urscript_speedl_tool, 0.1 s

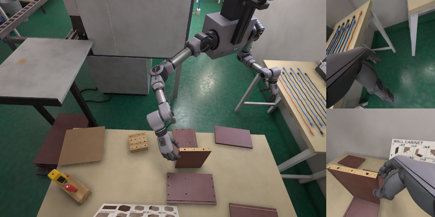R 105 838 355, 58 81 0, -2 2 -100, 41, tips 15 19 124, 23 75 125, 5 75 125, -13 76 122, -34 77 109. L 914 1028 947, -11 98 18, -53 -21 82, 96, tips 15 12 123, 26 -104 125, 5 -106 125, -16 -106 122, -40 -102 103. Base. Camera 1855, 3 79 61, 100 -3 0

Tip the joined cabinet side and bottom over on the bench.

speedl(in_tool([-0.044, 0.011, 0.022, -0.03, 0.62, -0.03]), a=5) # right
rq_move(144) # right
set_thumb([0.000, 0.000, 0.000]) # right
set_index([0.000, 0.000, 0.000]) # right
set_middle([0.000, 0.000, 0.000]) # right
set_ring([0.000, 0.000, 0.000]) # right
set_little([0.000, 0.000, 0.000]) # right
speedl(in_tool([0.000, 0.000, 0.000, 0.00, 0.00, 0.00]), a=5) # left
rq_move(0) # left
set_thumb([0.000, 0.000, 0.000]) # left
set_index([0.000, 0.000, 0.000]) # left
set_middle([0.000, 0.000, 0.000]) # left
set_ring([0.000, 0.000, 0.000]) # left
set_little([0.000, 0.000, 0.000]) # left
set_base([0.000, 0.000, 0.00])
